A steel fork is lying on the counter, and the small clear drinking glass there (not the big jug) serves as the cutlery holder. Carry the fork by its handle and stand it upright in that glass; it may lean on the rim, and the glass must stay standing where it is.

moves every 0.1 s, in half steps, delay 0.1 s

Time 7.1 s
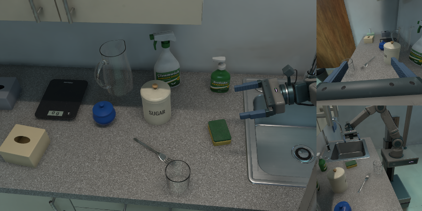C547 R552700436402520500501504600110e591646361

hold
R492506499506496497500
R477514498515488491493
R457526495528478483500
R438536492541468477488
R423544491550460473500
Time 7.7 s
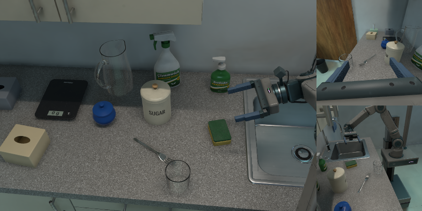C547 R546704436404529493490491599092e590646362

R415550492555454475483
R414552492557452478500
R412552492560450480484
R414552492560450482500
R412550492558448482487
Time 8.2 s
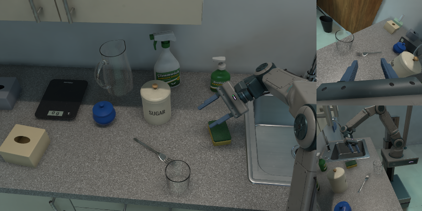C547 R525717434420555477448453571058e581647367

R416552496556448483500
R416550496558448482492e460508513
R421548499558448482500
R423546499560446480500
R425546502559446478500
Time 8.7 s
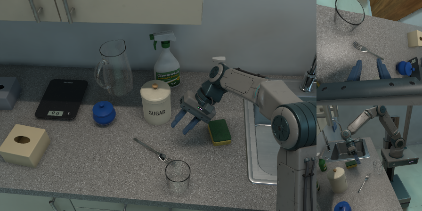C547 R502731433444580480417444505037e568650371

R427546502559446476500
R434544505557446474500
R436542505556446472500
R442538506555448475500
R448532505549450476500
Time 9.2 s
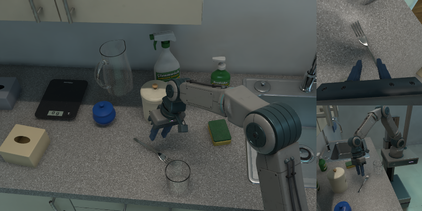C547 R484742435469595503421476443037e553651370

R460526505539458479500
R470518503528470483500
R484510501517482491500
hold
hold
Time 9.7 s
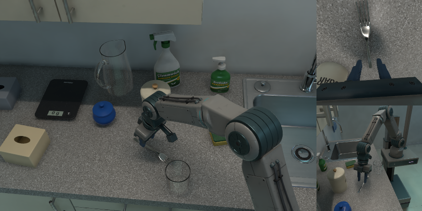C547 R478746435478596517436500423037e545651368

R500500502
hold
R500506502500500500497
R499522504
R495542507
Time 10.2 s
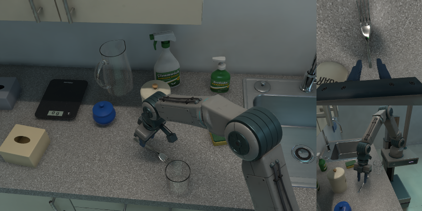C547 R478747436478596518436500423037e545652368

R493550507500500500493
R496542503
R498522500
hold
hold
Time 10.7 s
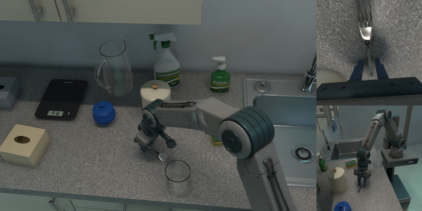C547 R477756437478596518436500423030e543655372

R500500500500502500470
hold
hold
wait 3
R500476500
R500450500504498501500
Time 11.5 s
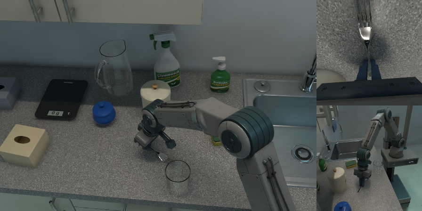C547 R477756437479596518436500423008e542655372

R501422504523494504500
R503412504542488509500
R503406495560482520500
R506408485568478533500
R509410468566472542500
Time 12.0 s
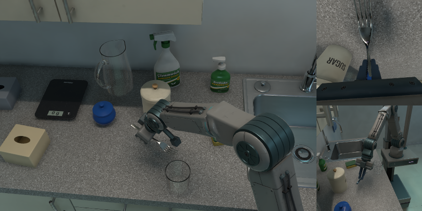C547 R477736437467583544442519421008e548645357

R511408456558466545500
R514408449548460543500e566472436
R514410441539456542500
R509416432523450539500
R515420431510448537500
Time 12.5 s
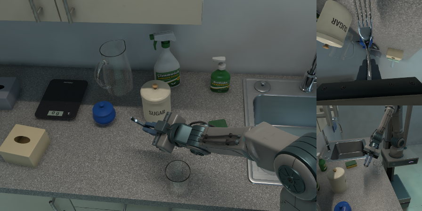C547 R480713424426540555458537417008e562636336

R522426427497442533500
R529438418485436533500
R534452413473434531500
R535474419464438528500
R532490434462448525500
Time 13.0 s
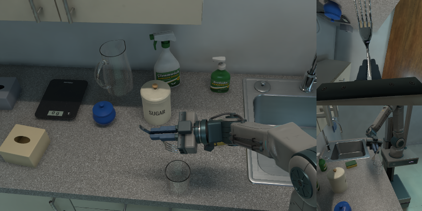C547 R487697403402517507497520402008e567634332

R523500456467464520500
R514502475476480512500
R507500491489490506500
R502500498
hold
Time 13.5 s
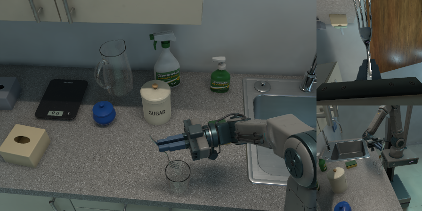C547 R491697394402504481519500402008e568636342

hold
R502518502
R505538503
R507558503
R507564503
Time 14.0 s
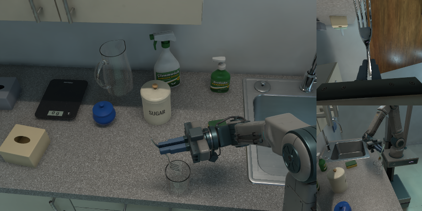C547 R492704394402503481519500402008e567638347

R506566501
R504562501
R502556500
R502546500e503518542
R500538500
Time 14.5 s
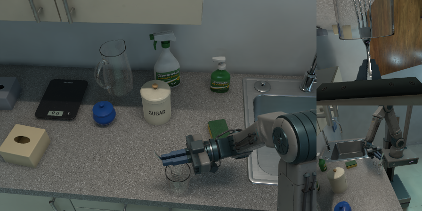C547 R493718394402503481519500402008e567642358

R500530500
R500518500
hold
hold
hold
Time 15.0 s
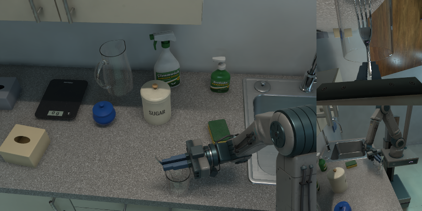C547 R493723395402503481519500402008e567645364

hold
R500500500500500500528
hold
hold
hold
R509496503
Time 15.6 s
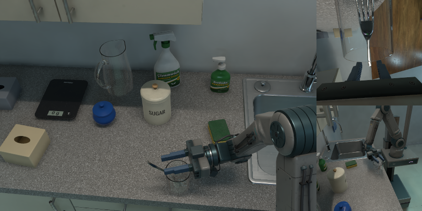C547 R493723395402503481519500402036e567645364

R525490506
R548482510500500500508
R571474512
R584470516500500500514
R586470516
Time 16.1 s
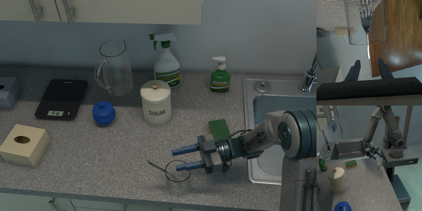C547 R504719397402504481519500402057e570643361

R573474514
R555480511
R532488507
R513494504
hold
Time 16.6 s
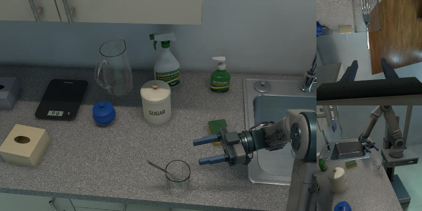C547 R518714399402504481519500402058e575641357

hold
hold
hold
hold
hold
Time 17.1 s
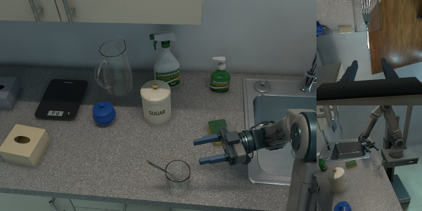C547 R518714399402503481519500402058e575641357

hold
hold
hold
hold
hold
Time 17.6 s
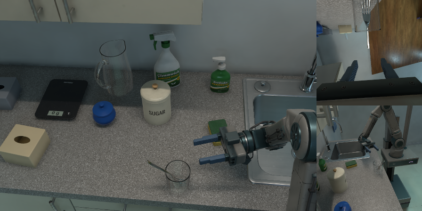C547 R518714399402503481519500402058e575641357

done
